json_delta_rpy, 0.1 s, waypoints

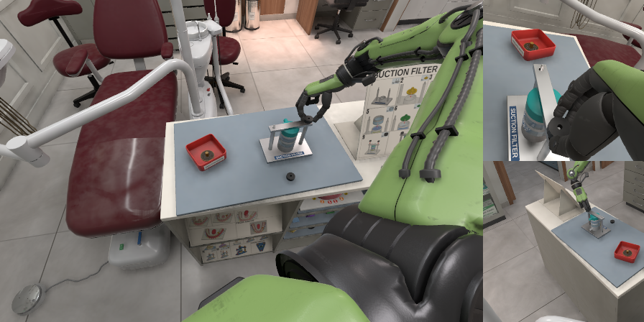R 441 -491 154, -16 20 -97, 77 64 1, 21, tips 14 28 124, 24 65 125, 6 63 124, -10 43 56. Base. Camera 113 -39 624, 50 -30 -81, -52 -86 0

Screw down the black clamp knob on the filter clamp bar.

{"arm": {"position": {"x": -0.4, "y": 1.5, "z": 0.4}, "rotation": {"roll": -3.5, "pitch": -2.3, "yaw": 10.1}, "grip": 0.27, "thumb": {"thumb_x": 0.0, "thumb_y": -3.0, "thumb_z": 0.0}, "index": {"index_x": 0.0, "index_y": 3.0, "index_z": 0.0}, "middle": {"middle_x": 0.0, "middle_y": 4.0, "middle_z": 0.0}, "ring": {"ring_x": 0.0, "ring_y": -1.1, "ring_z": 0.0}}}
